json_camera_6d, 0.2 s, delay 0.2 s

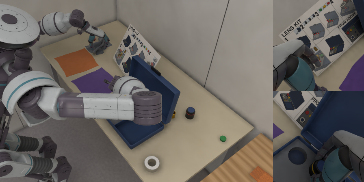R -41 52 1641, -1 70 71, 67 -52 52, 36, tips 21 28 153, 30 84 155, 5 84 155. L -257 -301 1794, -2 69 72, -97 17 -19, 61, tips 22 -18 153, 30 -99 155, 6 -98 154. Base. Camera 1263, 2 -70 -72
{"right": {"position": [-0.041, 0.052, 1.641], "rotation": [-0.738, -0.489, 0.464, 0.674, -0.520, 0.524], "gripper": 0.036, "thumb": [0.021, 0.028, 0.153], "index": [0.030, 0.084, 0.155], "middle": [0.005, 0.084, 0.155]}, "left": {"position": [-0.257, -0.301, 1.794], "rotation": [0.259, 0.701, -0.665, -0.966, 0.174, -0.193], "gripper": 0.061, "thumb": [0.022, -0.018, 0.153], "index": [0.030, -0.099, 0.155], "middle": [0.006, -0.098, 0.154]}, "base": [0.000, 0.000, 0.000]}

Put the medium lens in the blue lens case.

{"right": {"position": [-0.041, 0.054, 1.643], "rotation": [-0.738, -0.489, 0.465, 0.674, -0.521, 0.524], "gripper": 0.021, "thumb": [0.022, 0.044, 0.150], "index": [0.029, 0.072, 0.152], "middle": [0.006, 0.078, 0.153]}, "left": {"position": [-0.257, -0.301, 1.794], "rotation": [0.259, 0.701, -0.665, -0.966, 0.174, -0.193], "gripper": 0.061, "thumb": [0.022, -0.018, 0.153], "index": [0.030, -0.099, 0.155], "middle": [0.006, -0.099, 0.154]}, "base": [0.000, 0.000, 0.000]}
